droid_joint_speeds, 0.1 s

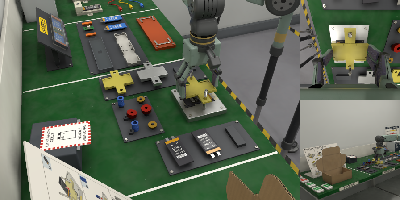R joints 18 104 -82 112 -74 92 -6, 568 288 58, 0 0 -100, 98 20 0, 91. Torso joints 573. Base. Camera 758 946 589, -6 -76 -65, -99 11 -3

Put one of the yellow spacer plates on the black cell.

[0.00, -0.02, -0.04, 0.02, -0.03, -0.03, 0.01, 0.32, 0.000, 0.000, 0.000, 0.00]
